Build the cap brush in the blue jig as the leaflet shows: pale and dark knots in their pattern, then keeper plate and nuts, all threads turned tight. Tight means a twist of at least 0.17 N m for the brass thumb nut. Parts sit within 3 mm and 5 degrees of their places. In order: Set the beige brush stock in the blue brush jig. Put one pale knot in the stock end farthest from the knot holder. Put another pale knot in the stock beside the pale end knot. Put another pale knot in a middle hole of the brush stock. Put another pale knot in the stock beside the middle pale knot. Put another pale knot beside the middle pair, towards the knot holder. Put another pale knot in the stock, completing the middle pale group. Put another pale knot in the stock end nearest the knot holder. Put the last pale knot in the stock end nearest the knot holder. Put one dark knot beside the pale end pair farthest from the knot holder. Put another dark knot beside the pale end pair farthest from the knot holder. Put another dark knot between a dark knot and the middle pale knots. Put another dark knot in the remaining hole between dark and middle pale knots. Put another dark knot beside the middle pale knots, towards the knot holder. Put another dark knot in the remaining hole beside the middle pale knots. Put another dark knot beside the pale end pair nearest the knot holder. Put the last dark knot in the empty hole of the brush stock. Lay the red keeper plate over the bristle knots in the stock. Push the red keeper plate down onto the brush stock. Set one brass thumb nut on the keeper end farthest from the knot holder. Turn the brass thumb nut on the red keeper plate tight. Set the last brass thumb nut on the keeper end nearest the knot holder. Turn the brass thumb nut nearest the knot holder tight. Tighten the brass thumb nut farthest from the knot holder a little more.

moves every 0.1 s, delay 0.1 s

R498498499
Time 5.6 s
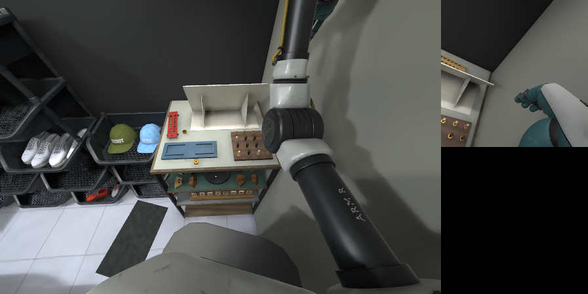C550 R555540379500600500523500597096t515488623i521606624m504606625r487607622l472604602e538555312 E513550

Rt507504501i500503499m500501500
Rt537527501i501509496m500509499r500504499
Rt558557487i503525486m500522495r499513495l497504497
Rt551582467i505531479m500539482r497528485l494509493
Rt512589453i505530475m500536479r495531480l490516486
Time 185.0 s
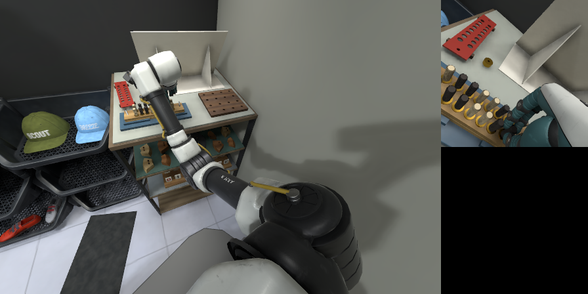C549 R454594390499600506460494592003t515537625i524554626m506556626r490542559l479541554e495602316 E454545

R500501499
hold
hold
hold
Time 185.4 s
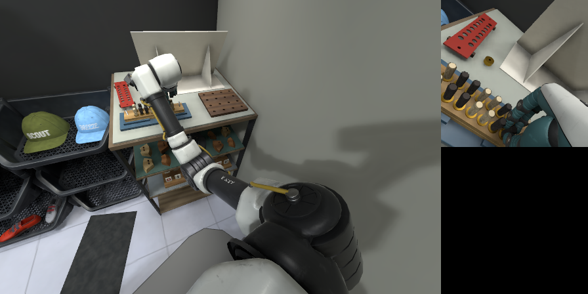C549 R454595390499600506460494592003t515537624i524554626m506556626r490542559l479541554e495603316 E454545

hold
hold
hold
hold
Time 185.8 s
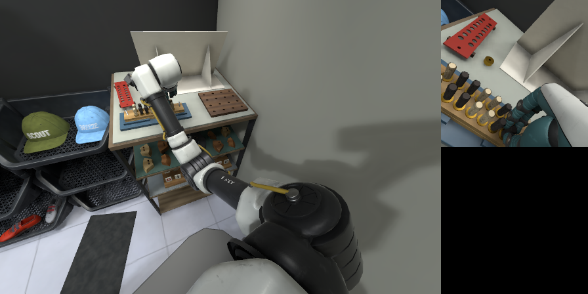C549 R454595390499600506460494592003t515537624i524554626m506556626r490542559l479541554e495602316 E454545

Rt500503499i500498499m500498499
Rt500501500i500499500m500499500
Rt500498500i500502500m500502500
Rt500496500i500504500m500504500
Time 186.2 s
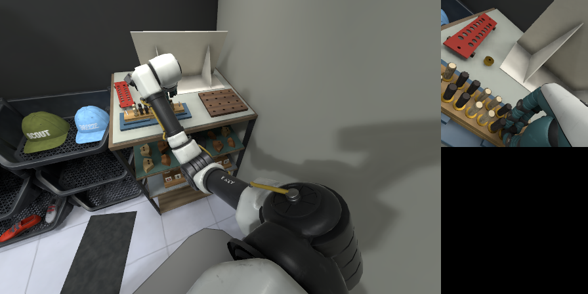C549 R454595390499600506460494592004t515536625i524555626m506556626r490542559l479541554e495602316 E454545

Rt500493500i501510500m500508500r500499501l500500501
Rt500495500i500510500m500508500r500498503l500500502
R500498498501500500500t500498500i499508499r500499505
Ri499501500m501500500r500499505
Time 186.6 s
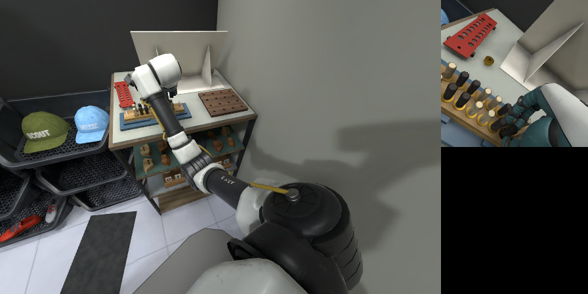C549 R454596390499600506460494592019t515530625i525564626m506564626r490541561l478541555e495603315 E454545

R500493498i499498500m500498500r500500502l500500502
R500482499i500497500r500500502
R499471496500502500500
R498466489500507500500l500500501
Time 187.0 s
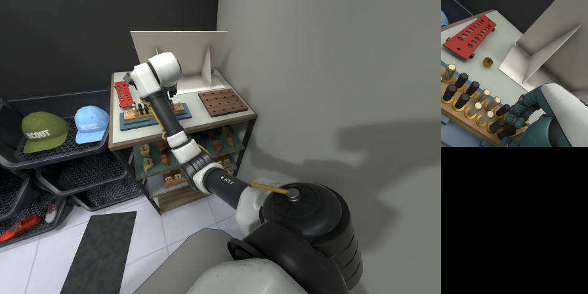C549 R454592390499600507460493592017t515531625i524563626m506563626r490540565l478541557e493600317 E454545

R497471481500512500500
R496481476500516500500l501498502
R496491474500518500500
R495495474500519500500l500499501
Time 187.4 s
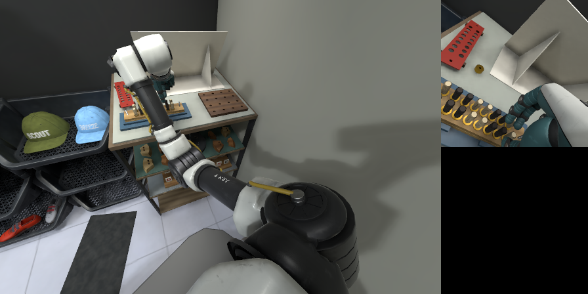C549 R453583383500600507476493597017t515531625i524563625m506563625r490540566l479539559e484596311 E454545

R496497477500516500500
R497497482500512499500
R499498488500508499500
R499498494
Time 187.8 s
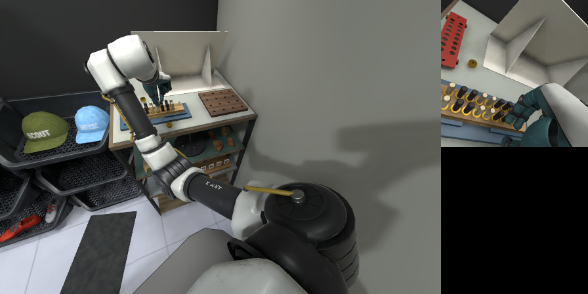C549 R451582376501600507495493600017t515531625i524563625m506563625r490540566l478539559e479596305 E454545

Rl501500500
R500498499500500500500
hold
hold
R500494498e501496501
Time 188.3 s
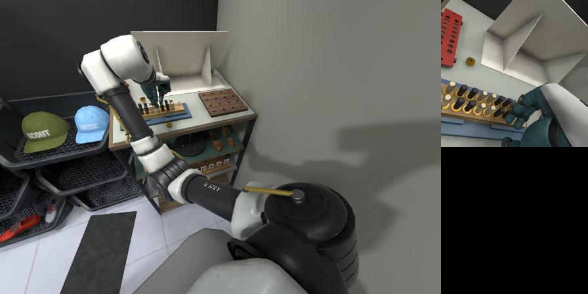C549 R451582374502600507499493600017t515531625i524563625m506563625r490540566l479539559e477596304 E454545

R501487498e502489500
R501478498e503479499
R501473498e504473499
R500469498500500501500e503470500
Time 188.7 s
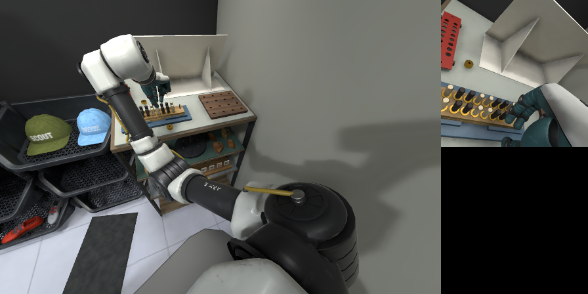C549 R450581375502600507498493600017t515531625i524563625m506563625r490540566l479539559e477593305 E454545

R500473498e503473499
R500476499e504475499
R499479499e504476498
R499477499e504475498
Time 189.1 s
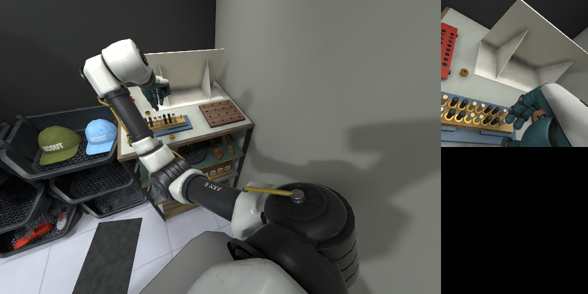C548 R447580378501600507498493600017t515531625i524563625m506563625r490540566l479539559e475592308 E454545

R500476498e503475498
R500477498e503476498
R500479499e504477498
R500478499e503476498
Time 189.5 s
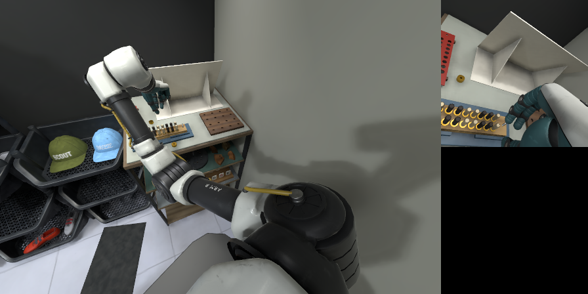C546 R444581380501600507498493600017t515531625i524563625m506563625r490540566l479539559e473592309 E454545

R500477499e503475499
R500479498500500499500e503477498
R500485499e504480497
R499491499e503488498
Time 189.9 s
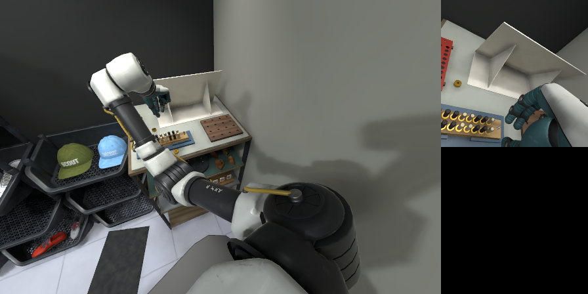C546 R442583382502600507498493600017t515531625i524563625m506563625r490540566l479539559e473593310 E454545

R499497499
hold
hold
hold
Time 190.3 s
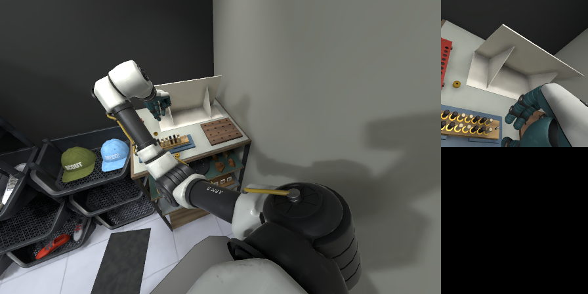C545 R441585383502600507498494600017t515531625i524563625m506563625r490540566l479539559e473595310 E454545

hold
B501500499
B504502493
B509504483
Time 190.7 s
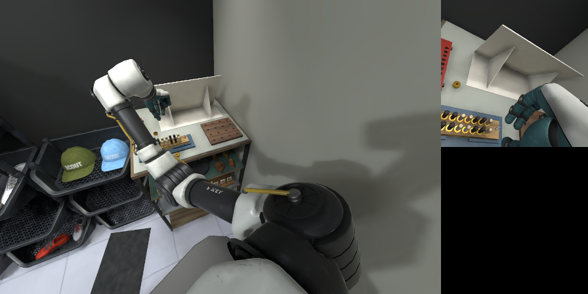C545 R441585383502600507498493600017t515531625i524563625m506563625r490540566l479539559e473594310 E454545

R499498499 B515507470
B522509458
B528511448
B533513439
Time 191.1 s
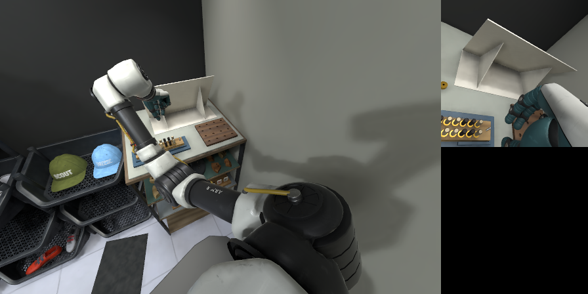C545 R441584383502600507498493600017t515531625i524563625m506563625r490540566l479539559e472594311 E454545

B537514431
B540515425
B542515421
B544516418
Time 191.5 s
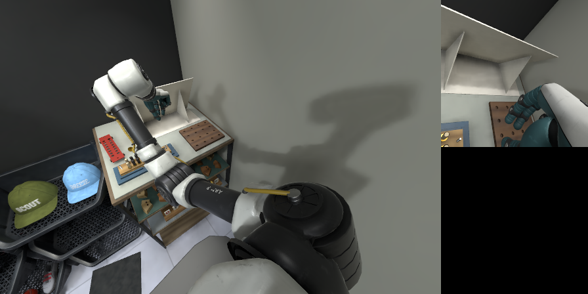C545 R441585383502600507498493600017t515531625i524563625m506563625r490540566l479539559e473594312 E454545

B544516418
B543516420
B541515423
B538514428
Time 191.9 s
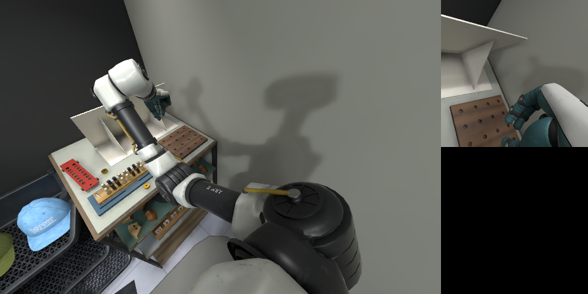C545 R442585383502600507498493600017t515531625i524563625m506563625r490540566l479539559e473594312 E454545

B534513435
B530511444
B524510454
B519508464
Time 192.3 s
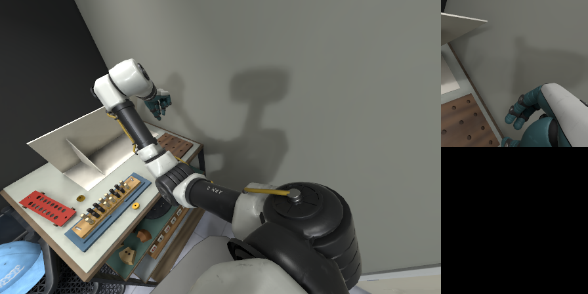C545 R442585383502600507498493600017t515531625i524563625m506563625r490540566l479539559e473594311 E454545

B512505477
B506502489
B501504498
B500511502
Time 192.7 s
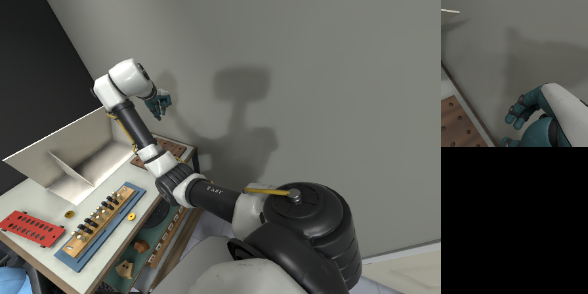C546 R442585383502600507498494600017t515531625i524563625m506563625r490540566l479539559e473595309 E454545

B500522504
B500532505
B500541507
B501549508
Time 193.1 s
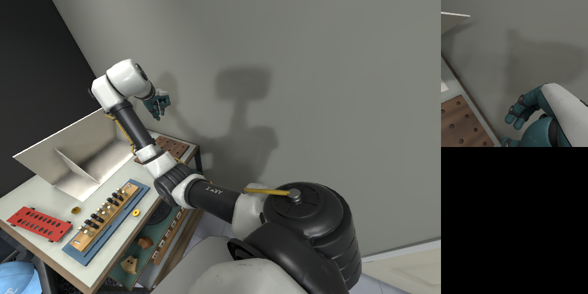C546 R440585382502600507498494600017t515531625i524563625m506563625r490540566l479539559e469594306 E454545

B501557509
B501562510
B501567511
B501569512
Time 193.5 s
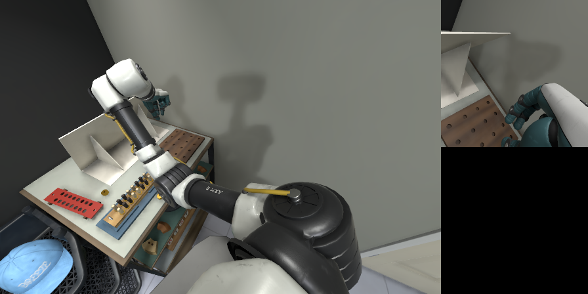C546 R441585382502600507498493600017t515531625i524563625m506563625r490540566l479539559e469594306 E454545

B501571512
B500572512
B500571512
B500567512
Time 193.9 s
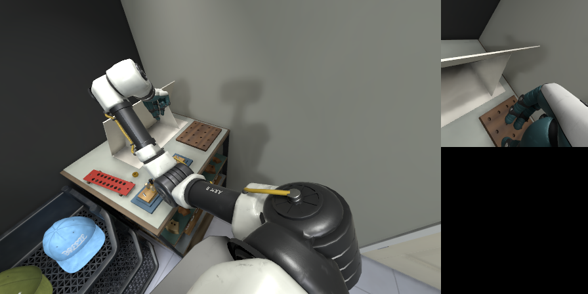C546 R439584382501600507498493600017t515531625i524563625m506563625r490540566l479539559e465594304 E454545

B501563511
B501558509
B501551508
B500543507
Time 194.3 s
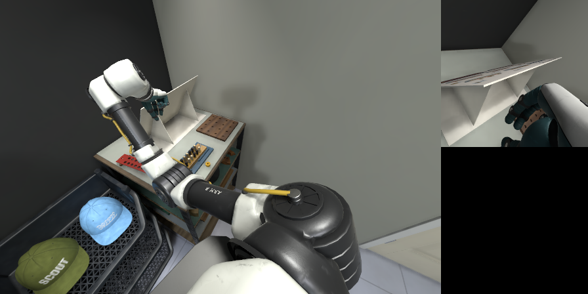C545 R440584382502600507498493600017t515531625i524563625m506563625r490540566l479539559e468594307 E454545

B500535505
B501526503
B500516503
hold
